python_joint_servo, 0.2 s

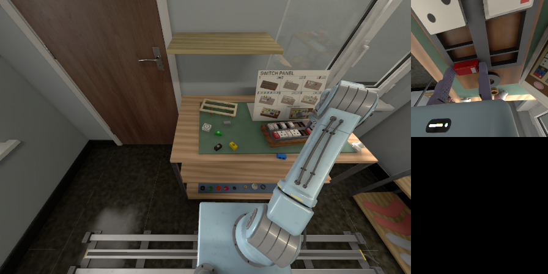R joints 35 50 -5 71 -14 70 22, 563 -385 74, 0 0 -100, 99 14 0, 47. Torso joints 413. Base. Camera 17 186 636, 64 1 -77, 2 -100 0
arm.servo_j([0.607, 0.867, -0.091, 1.237, -0.252, 1.221, 0.387])
arm.gripper.move(0.047)
torso.move(0.413)
base.move(0.000, 0.000, 0.000)

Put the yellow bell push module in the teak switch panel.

arm.servo_j([0.606, 0.870, -0.090, 1.231, -0.252, 1.226, 0.386])
